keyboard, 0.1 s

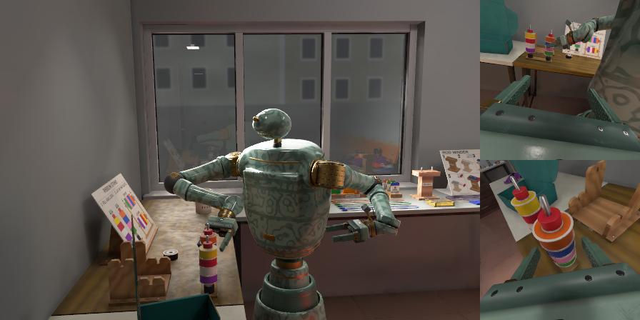R -113 492 1266, -37 50 -78, -90 0 43, 81. L 337 476 1322, -99 15 2, 2 4 100, 110. Base. Camera 1419, 0 14 99, 100 2 0

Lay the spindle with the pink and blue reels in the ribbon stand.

R> a3 f3 s5
